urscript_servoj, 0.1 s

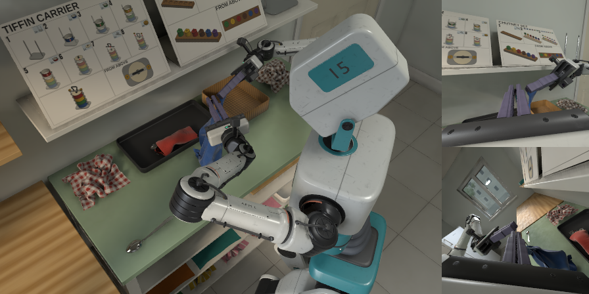R joints 115 73 -114 104 -5 47 -33, 483 -153 1094, 23 96 -18, 58 -28 -76, 2. L joints 115 23 -117 127 -10 -58 -49, 495 -101 1101, 73 -69 2, -68 -72 14, 8. Torso joints 289. Base. Camera 51 764 1942, 29 -61 -74, -90 -43 0
servoj([1.9993, 1.2661, -1.9981, 1.8134, -0.0837, 0.8262, -0.5792]) # right
rq_move(252) # right
servoj([2.0082, 0.3995, -2.0466, 2.2229, -0.1767, -1.0182, -0.8604]) # left
rq_move(239) # left
set_torso([0.289])
set_base([0.000, 0.000, 0.0000])

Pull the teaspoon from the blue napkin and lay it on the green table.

servoj([2.0038, 1.2676, -1.9916, 1.8135, -0.0772, 0.8267, -0.5719]) # right
rq_move(255) # right
servoj([2.0012, 0.3988, -2.0556, 2.2262, -0.1770, -1.0164, -0.8645]) # left
rq_move(255) # left
set_base([0.000, 0.000, 0.0002])
